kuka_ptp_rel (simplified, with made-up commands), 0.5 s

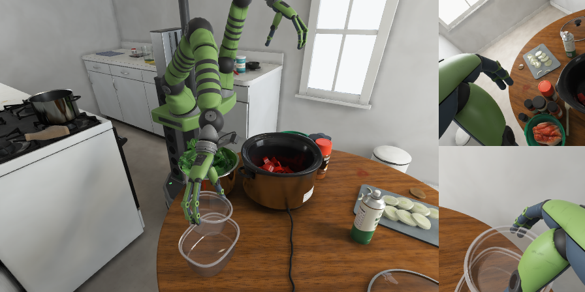R joints -4 43 -53 89 116 -15 -58, 657 -705 940, 32 -16 -93, 5 -98 19, 117, tips 15 -26 142, 23 106 144, 6 106 144. L joints -48 29 -2 73 -42 68 53, 579 -97 1277, 0 0 -100, -100 0 0, 118, tips 15 27 141, 23 -110 144, 6 -110 144. Torso joints 455. Camera 977 -1070 1430, -52 68 -52, 81 59 -4

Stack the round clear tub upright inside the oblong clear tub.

R: PTP_REL {A1 -1.19, A2 7.61, A3 -4.93, A4 -1.79, A5 4.44, A6 -0.82, A7 11.76}
R: GRIP(102.1)
L: PTP_REL {A1 -0.04, A2 -0.04, A3 -0.01, A4 0.11, A5 -0.04, A6 -0.04, A7 0.09}
